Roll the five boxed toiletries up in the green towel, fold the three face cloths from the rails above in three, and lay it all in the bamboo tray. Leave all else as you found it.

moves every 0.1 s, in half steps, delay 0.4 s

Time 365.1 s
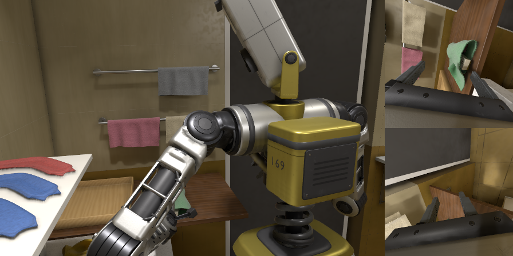C513 R564614526478574563524567430048e625612455 L476623475500519598500598481110e463582357

E429515
hold
hold
hold
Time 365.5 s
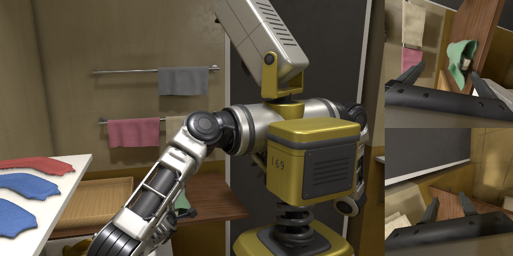C513 R564614526478574563524567430048e625612455 L476623475500519598500598481110e463582357

hold
hold
hold
hold
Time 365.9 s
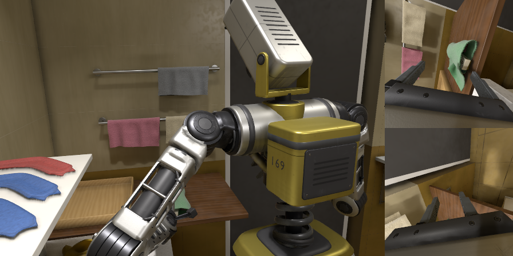C513 R564614526478574563524567430048e625612455 L476623475500519598500598481110e463582357

L501500503
L501500507
L501502510
L501502512
L503502511
L503502511498500499500
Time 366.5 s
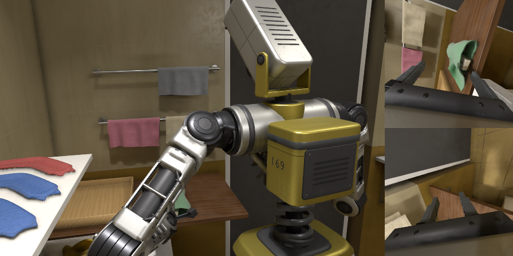C513 R564614526478574563524567430048e625612455 L476623475500519598500598481110e463582357

L501502512
L501500512
L501502510
L503502511
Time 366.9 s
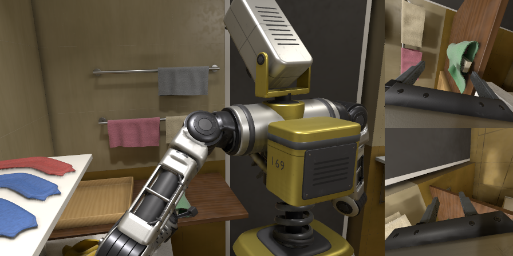C513 R564614526478574563524567430048e625612455 L476624478500519598500598481110e465585358

L503502511
L501500512
L499500511
L499500511
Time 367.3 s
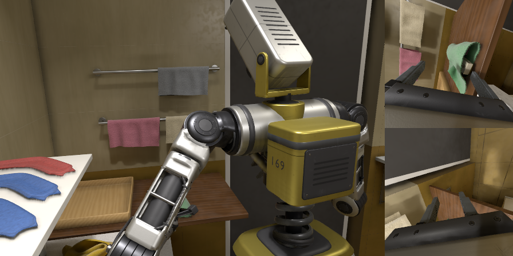C513 R564614526478574563524567430048e625612455 L476624480500519598500598481110e469588359

L501500512
L501500512
L499500511
L499500511
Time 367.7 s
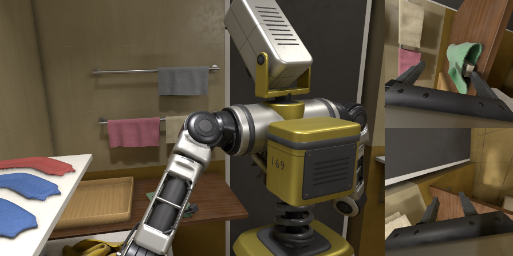C513 R564614526478574563524567430048e625612455 L477624483500519598500598481110e474592360

L499502511
L501502512
L500500513
L500500513
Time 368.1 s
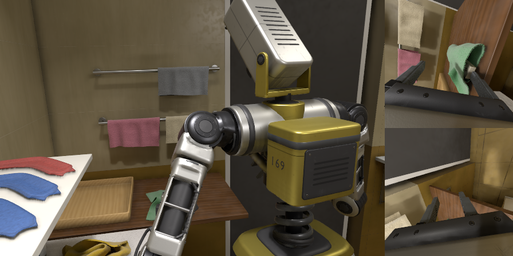C513 R564614526478574563524567430048e625612455 L477624485500519598500598481110e479596361

L499500511
L499500511
L501500512
L500500513
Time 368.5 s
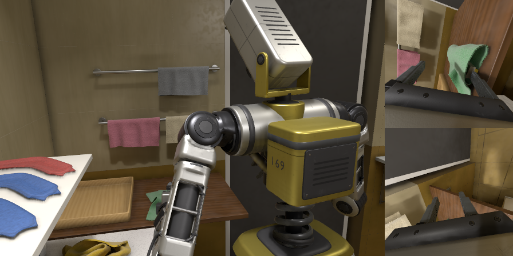C513 R564614526478574563524567430048e625612455 L476624488500519598500598481110e485600363

L500500513
L499500511
L501500512
hold
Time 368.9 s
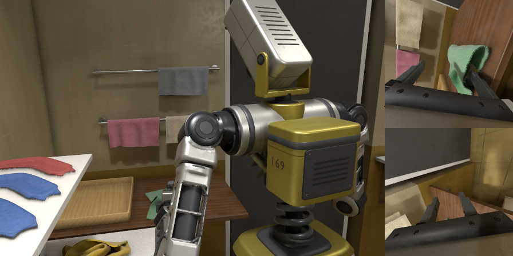C513 R564614526478574563524567430048e625612455 L476624490500519598500598481110e488602366

hold
hold
hold
hold
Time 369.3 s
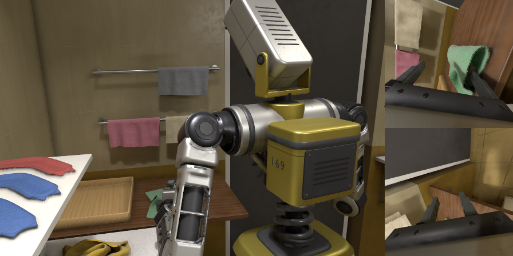C513 R564614526478574563524567430048e625612455 L476624493500519598500598481110e491604369

hold
R483500489496496503500
R463502476494494506492 L499500502
R441502461491490509500
R427504454487488511492
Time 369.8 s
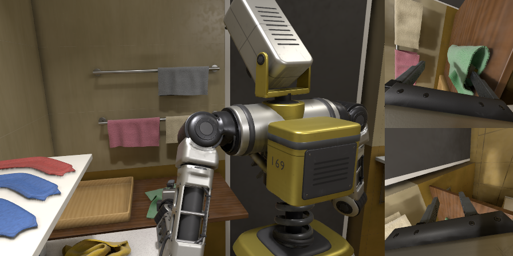C513 R564614526478574563524567430048e625612455 L476624493500519598500598481110e490604369

R418506449484484512500
R413506446483484514493e448508490
R412508448483484514500e448506488
R411508450483482514493e451504489
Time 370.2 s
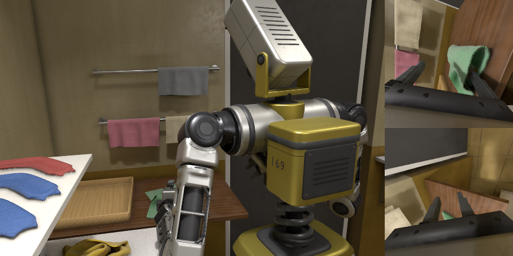C513 R555615520471576558525565428033e621613454 L476625493500519598500598481110e490604369

R414510453483482514500e455502491
R415512456485484515493e465500502
R415514459485484515500e474496515
R415514463483482514495e475494521
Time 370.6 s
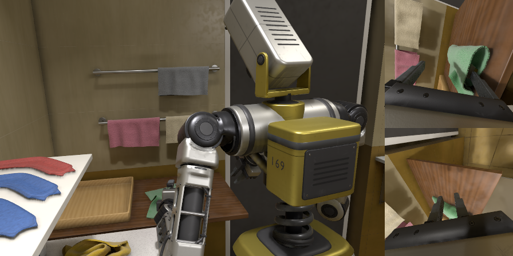C513 R536616509458579545528558424019e610615453 L476624493500519598500598481110e491605369

R416514466483482516500e478492529
R419516470483484514495e476492528 L500500500
R420520475486486513500e472492526
R420522480487486511500e472488530
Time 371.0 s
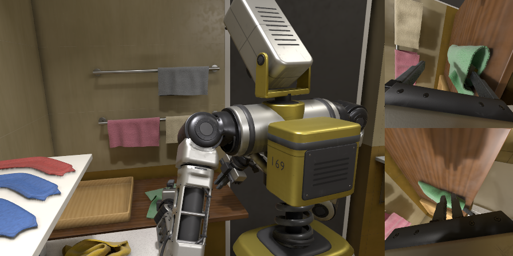C513 R516619499444578527533551421005e601614454 L476624493500519598500598481110e491605369

R429528484492492507500e472490521
R442534489e471492507
R459532492e482494508
R471522495e492492519
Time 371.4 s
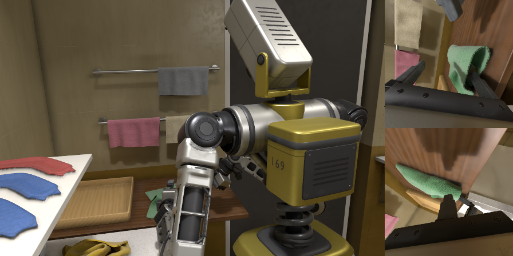C513 R498624494434574512537546419000e595612460 L476624493500519598500598481110e491605369

R487514500e500496516
hold
R500500500
hold
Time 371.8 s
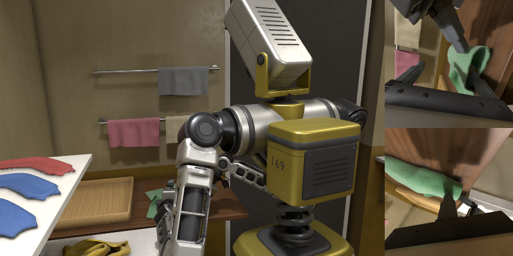C513 R488630492433574511537545419000e590610463 L476624493500519598500598481110e491605369

hold
hold
hold
R502502501
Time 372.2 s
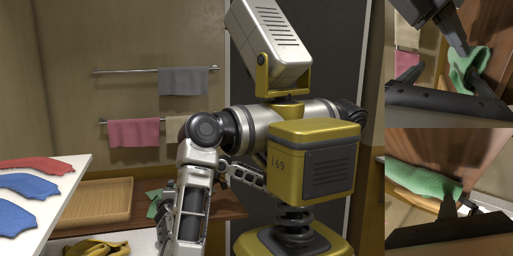C513 R488630492433574511537545419000e590610464 L476624493500519598500598481110e491605369

R504506500499500502500
R504510500
R504512502
R502512501
R503512499
R503512499
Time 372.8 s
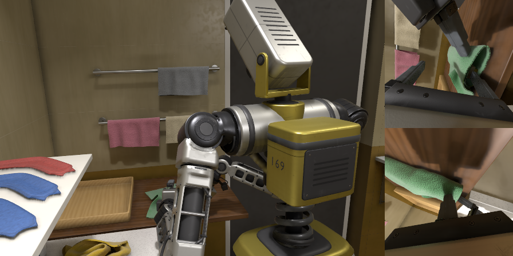C513 R488631492433573510537545419000e591610464 L476624493500519598500598481110e491605369

R504512502
R502512501
R502512501
R500512500
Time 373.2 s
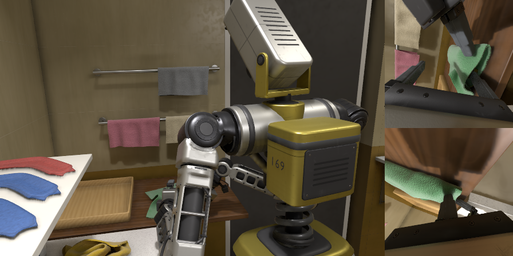C513 R489633492433573510537545419000e592611464 L476624493500519598500598481110e491605369

R500512500
R500510500
R500510500
R500508500
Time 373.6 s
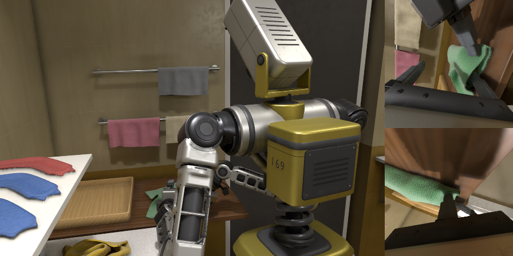C513 R489636492433573511537545419000e593611463 L476624493500519598500598481110e491605369

R500508500
R500506500
R500506500
hold
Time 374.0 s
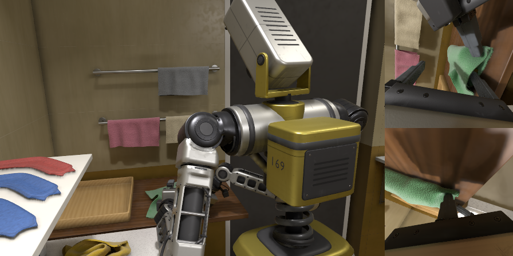C513 R489638492433573511537545419000e593611463 L476624493500519598500598481110e491605369

hold
hold
hold
hold
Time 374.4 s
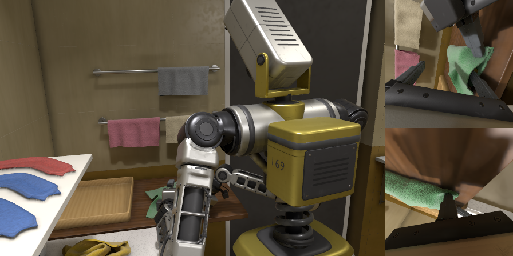C513 R489639492433573511537545419000e593611463 L476624493500519598500598481110e491605369

hold
hold
hold
hold
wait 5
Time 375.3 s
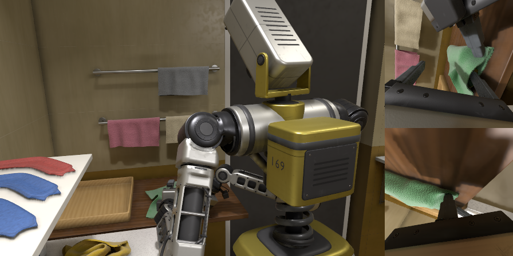C513 R489639492433573511537545419000e593611463 L476624493500519598500598481110e491605369

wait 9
R501502498
R499504497501498498500
L501500503
L501500507
L499500511
L498498512
L498500512
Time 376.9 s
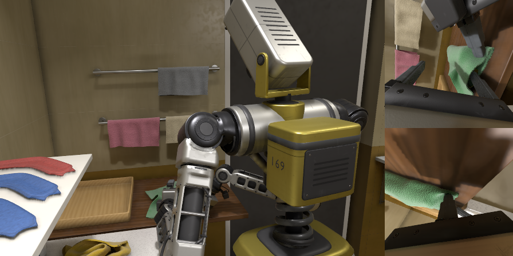C513 R489640492433574510538546419000e593611463 L476624493500519598500598481110e491605369

L501500512
L501500512502500501500
L500500513
L499500511
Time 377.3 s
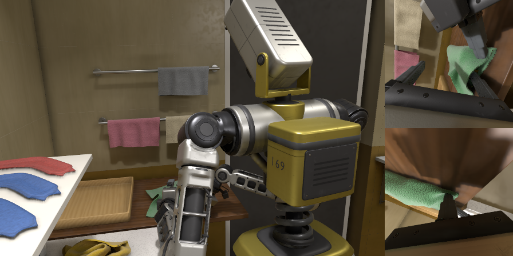C513 R489640492433574510538546419000e593611463 L476624495500519598500598481110e492606371

L500500509
L500498509
L500498509
hold
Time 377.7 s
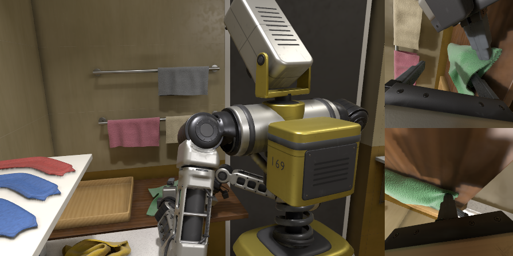C513 R489640492433574510538546419000e593611463 L476624497500519598500598481110e493608374

hold
hold
hold
hold
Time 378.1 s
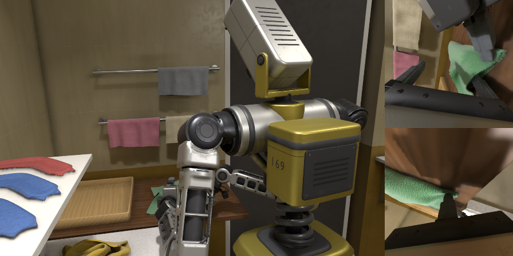C513 R489640492433574510538546419000e593611463 L476624499500519598500598481110e494608375

hold
hold
hold
hold
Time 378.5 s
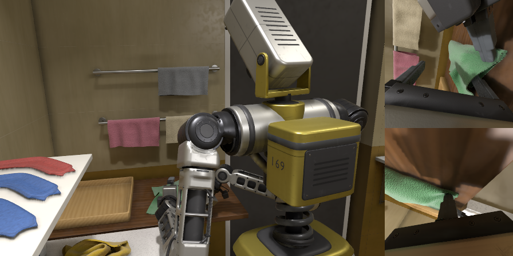C513 R489640492433574510538546419000e593611463 L476624499500519598500598481110e494608375

hold
hold
hold
hold
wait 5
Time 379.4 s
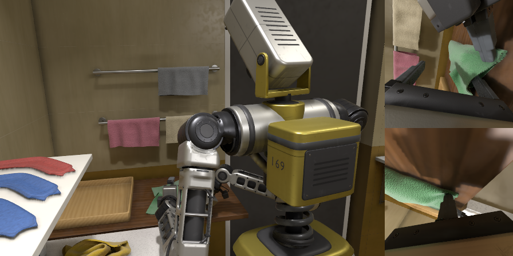C513 R489640492433574510538546419000e593611463 L476624499500519598500598481110e494608375

hold
R502494501
R502486501500502500500
R506474501
R512462502499500502514
R529450505
R546444504500500500513
R563452502
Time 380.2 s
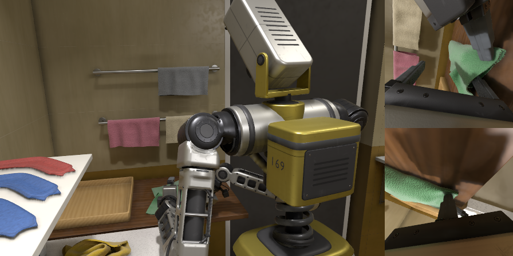C513 R489638492433574511537546419000e593611463 L476624499500519598500598481110e493608375

R572468501500500500509e555506495
R583480497e568506487
R591486495500500500508e580504486
R592490493e585500487
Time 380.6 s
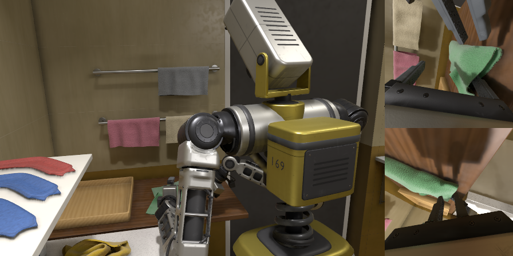C513 R497627492433573511537546419025e597611465 L476624499500519598500598481110e493608375

R585496494500500500503e581494485
R569498494
R550500495
R526500498
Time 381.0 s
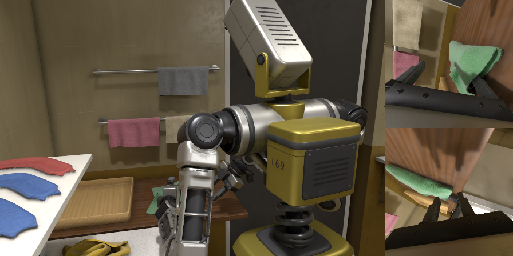C513 R515623492433573511537546419042e611612463 L476624499500519598500598481110e493608375

hold
R500500500
hold
hold
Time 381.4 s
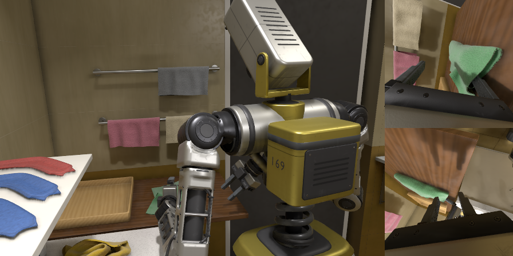C513 R528622490433573511537546419045e626611460 L476624499500519598500598481110e493608375

hold
hold
hold
hold
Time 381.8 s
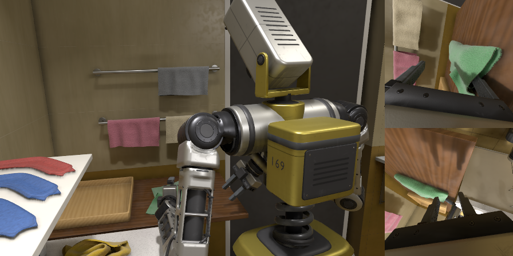C513 R529622490433573511537546419045e627610460 L476624499500519598500598481110e493608375

hold
L500502496
L500502491
L502500483
L502500476498500499500
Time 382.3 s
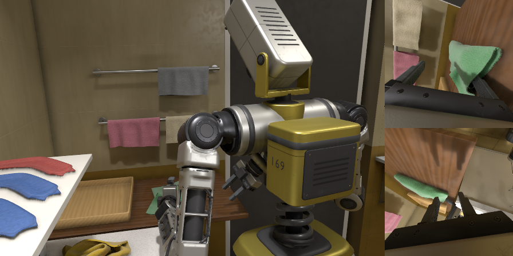C513 R529622490433573511537546419045e627610460 L476624499500519598500598481110e493608375

L503500470
L503500465
L501500460
L500500457
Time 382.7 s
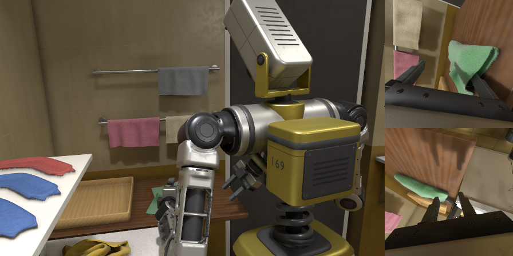C513 R529622490433573511537546419045e627610460 L476624497500519598500598481110e492607373

L501498460
L501496464
L500496470
L501498478
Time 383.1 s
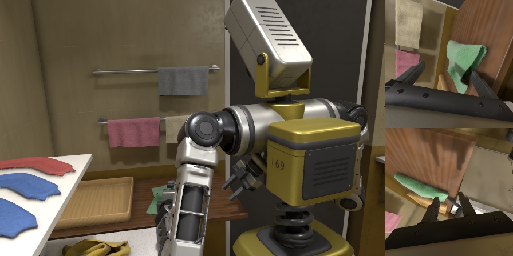C513 R529622490433573511537546419045e627610460 L477624489500520598500598480110e489602365

L501498489
hold
hold
hold
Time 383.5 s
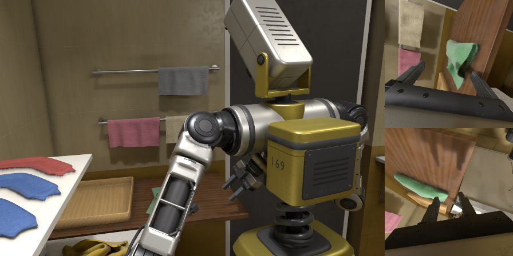C513 R529622490433573511537546419045e627610460 L477624481500520598500598480110e472590358

L502498501498504504500
L504498502495508509500
L506498501490512515500e567528493
L508496502488516518500e572532498
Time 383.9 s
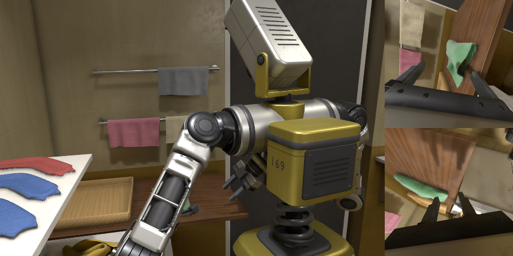C513 R529622490433573511537546419045e627610460 L477624480500520598500598480110e471589358

L506498501484518521500e543522505
L507496504486520522500
L505498503486520522500
L508498502484520521500
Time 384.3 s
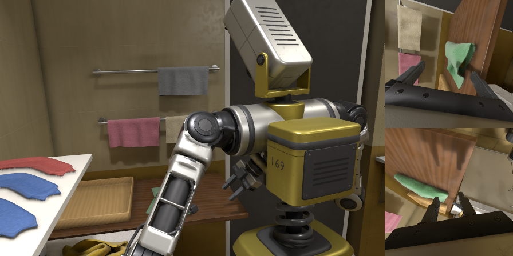C513 R529622490433573511537546419045e627610460 L478623480505525597491597476110e482594357

L510498503483520523500
L510498503485520524500
L508500502485520524500
L510500503484520521500
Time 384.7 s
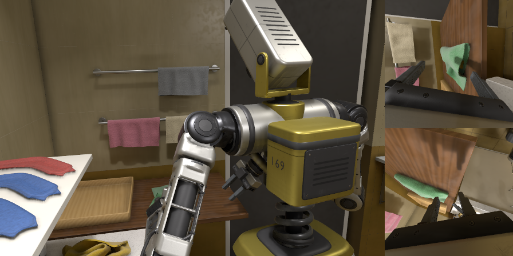C513 R529622490433573511537546419045e627610460 L479623481513535593474592469110e482595359

L509500505484520521500
L510500503485520524500
L510500503485520524500
L510500503483520523500
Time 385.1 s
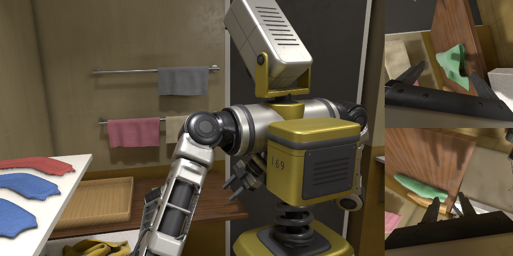C513 R529622490433573511537546419045e627610460 L481622481519548586454581465110e477596363

L509500505484520521500
L512500504486520522500
L512500504485522524500
L512500504483522523500
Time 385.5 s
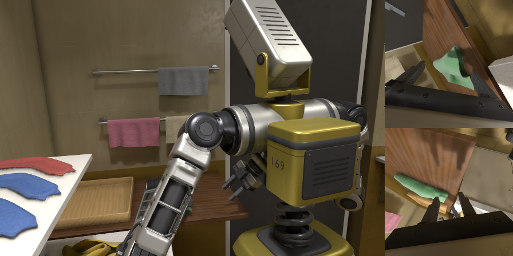C513 R529622490433573511537546419045e627610460 L483622482522561576436568464110e470597368

L511500506484520521500
L511500506484520521500
L512500504485520524500
L512500504485520524500
